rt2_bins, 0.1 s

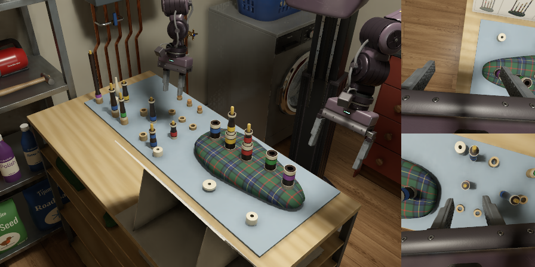R 511 -305 200, 24 4 -97, 13 -99 0, 47. L 611 301 291, 34 -5 -94, -15 -99 0, 110. Base. Camera 1389 499 903, -63 -49 -60, -61 79 0

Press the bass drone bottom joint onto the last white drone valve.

0 131 109 126 127 126 115 146 128 128 128 128 128 128 0 128 128 128
